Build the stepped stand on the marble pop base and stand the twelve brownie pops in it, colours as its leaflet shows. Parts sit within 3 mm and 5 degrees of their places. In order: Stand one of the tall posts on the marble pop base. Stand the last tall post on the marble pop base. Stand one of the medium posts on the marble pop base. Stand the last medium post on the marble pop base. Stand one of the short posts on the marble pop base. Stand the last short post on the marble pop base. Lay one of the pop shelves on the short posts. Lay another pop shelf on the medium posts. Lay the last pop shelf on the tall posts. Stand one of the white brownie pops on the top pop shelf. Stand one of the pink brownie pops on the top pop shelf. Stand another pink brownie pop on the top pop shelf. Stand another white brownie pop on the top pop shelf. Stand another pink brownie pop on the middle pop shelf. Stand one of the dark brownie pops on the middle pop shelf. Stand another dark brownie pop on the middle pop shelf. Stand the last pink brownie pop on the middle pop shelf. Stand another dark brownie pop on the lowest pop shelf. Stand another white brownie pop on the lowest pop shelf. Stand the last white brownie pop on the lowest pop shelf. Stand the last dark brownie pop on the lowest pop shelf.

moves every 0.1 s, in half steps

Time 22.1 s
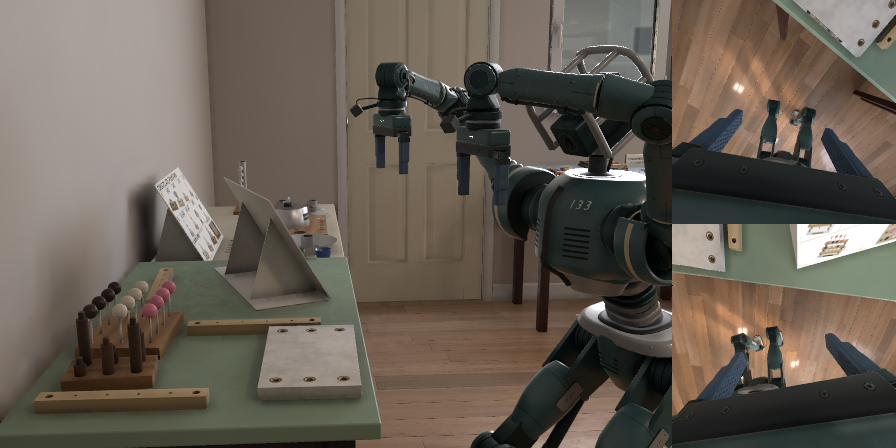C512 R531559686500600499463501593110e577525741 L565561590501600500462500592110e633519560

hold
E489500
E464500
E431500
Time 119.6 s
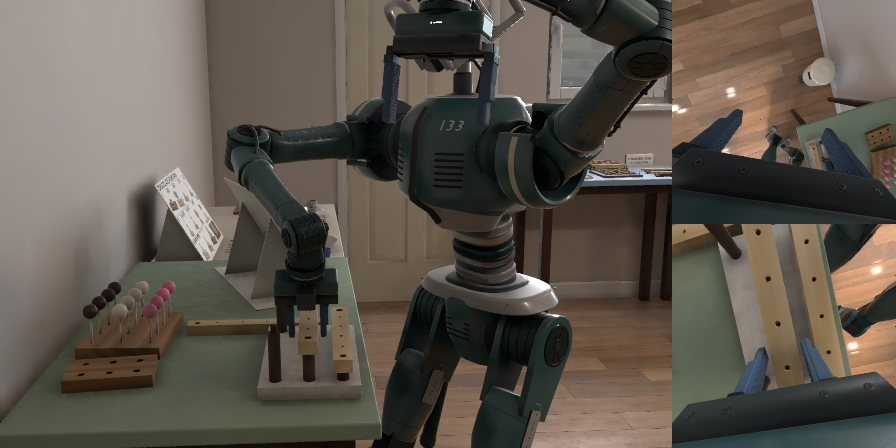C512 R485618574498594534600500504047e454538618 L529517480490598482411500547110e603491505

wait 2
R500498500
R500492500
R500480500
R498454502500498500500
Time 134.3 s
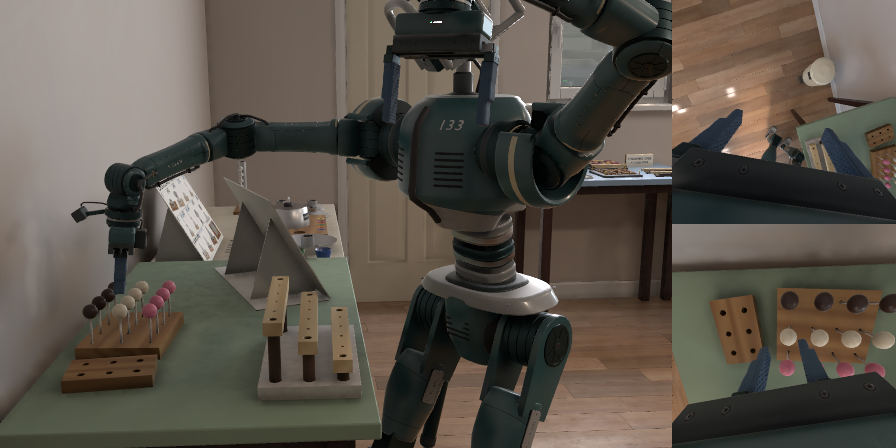C512 R389605603487599497476500597040e444536662 L529517480490598482412500547110e603492504

R489504505500504502500
hold
hold
R502516500
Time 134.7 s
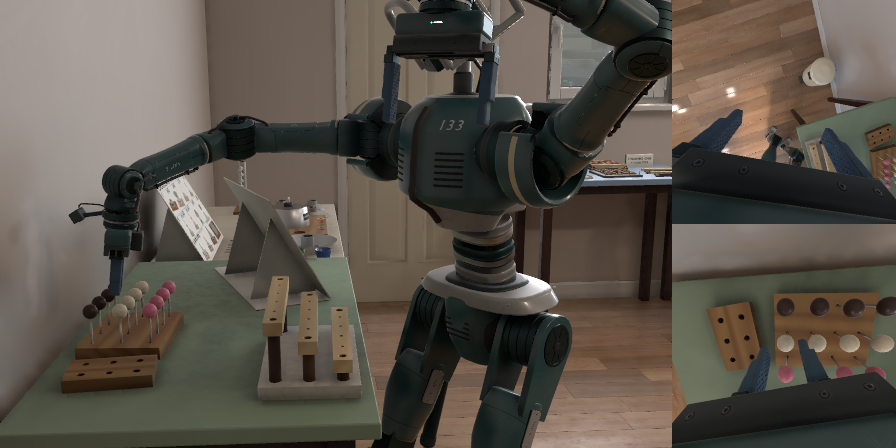C512 R388605604486599497478500598040e444536662 L529517480490598482411500547110e603492504

R502532502
R502544502
R502546500
R502546500
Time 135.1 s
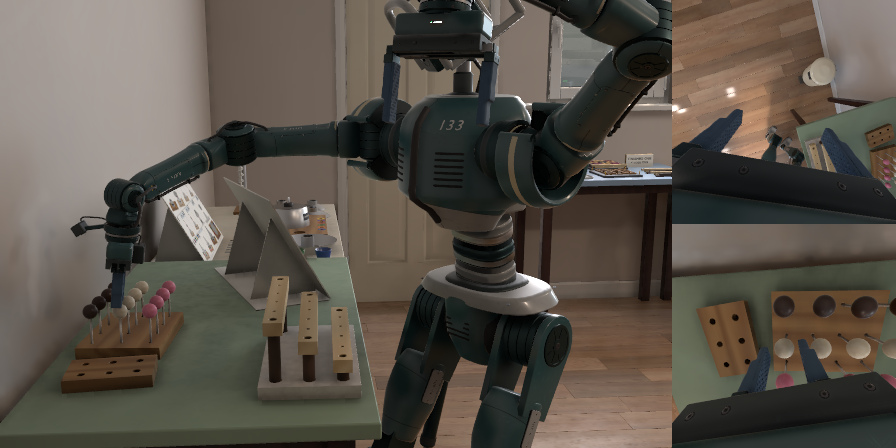C512 R388613604486599497478500598040e444540661 L529517480490598482411500547110e603492504

R500538500
R500522500
hold
R500500500
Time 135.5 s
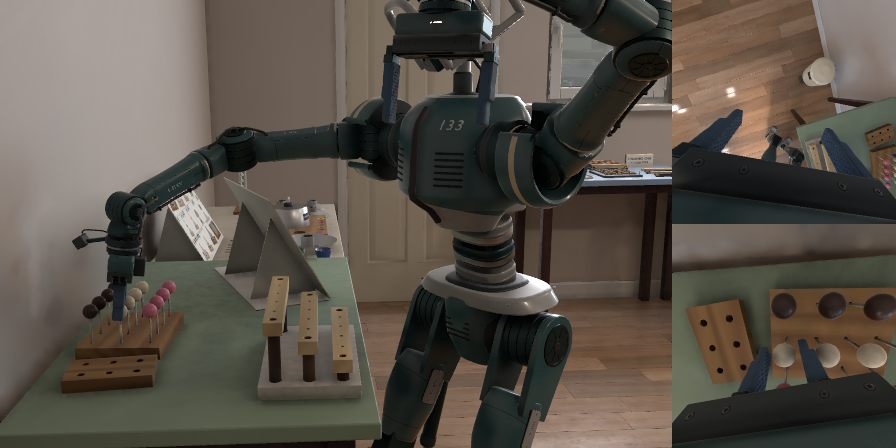C512 R388619604486599497478500598040e444542660 L529517480490598482412500547110e603492504

R500500500500500500487
R500502500
hold
hold
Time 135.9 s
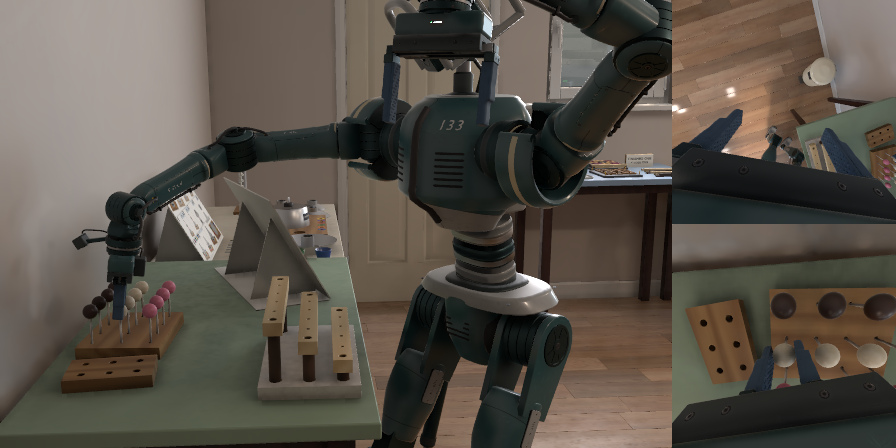C512 R388619604486599497478500598028e444542660 L529517480490598482412500547110e603492504

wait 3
R500500500
R500496500
R500486500
R500476500
R500466500
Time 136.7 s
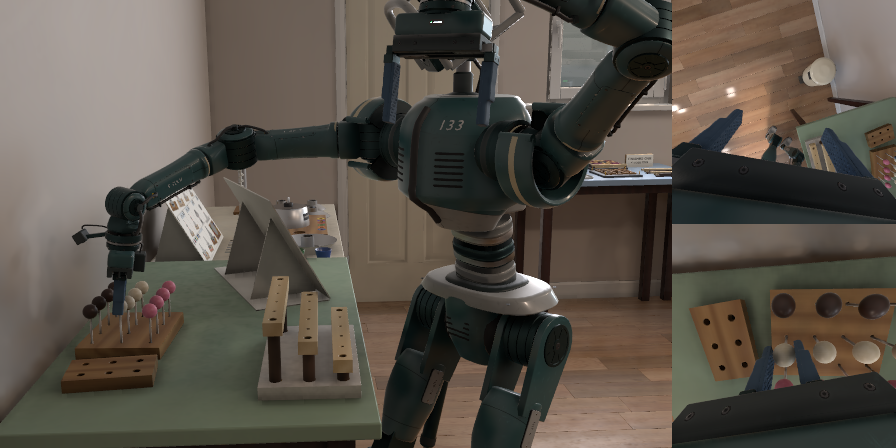C512 R389615604486599497478500598028e444541661 L529517480490598482411500547110e603492504

R503458496
R519452479500508500500
R540450459500516500500
R561452442500524498500e501462482
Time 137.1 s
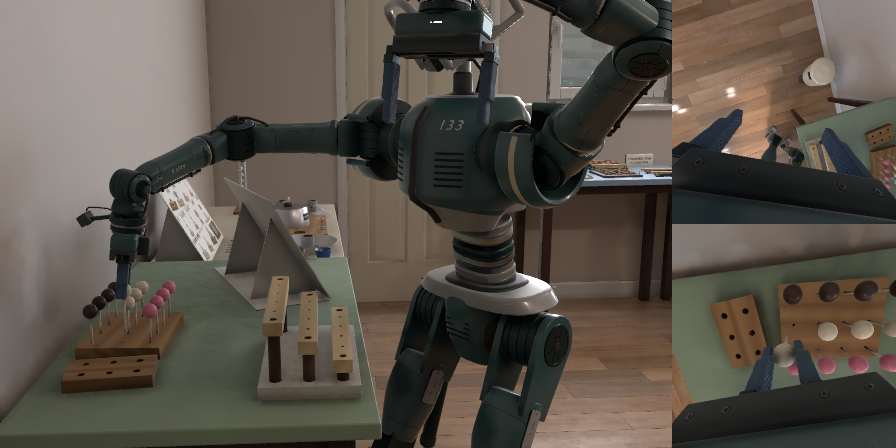C512 R394605599486599498486500599028e444536661 L529517480490598482411500547110e603492504

R572458432498530498500e500464472
R578462424498532500500e501476466
R583464425498534500500e502476460
R587464430498534498500e504476460
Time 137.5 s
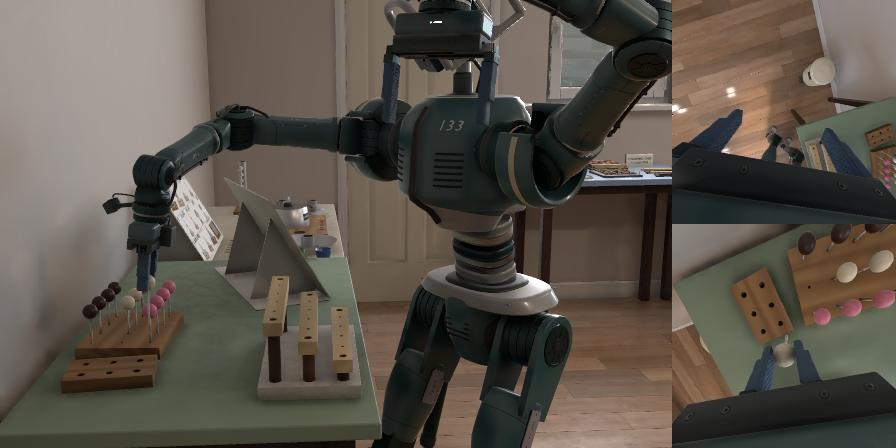C512 R409598586486599500506501600028e444530655 L529517480490598482411500547110e603492504

R590464438498534498500e505476462
R595464445498534500500e507476469
R600464454498534500500e507476467
R602464462498534498500e508474473
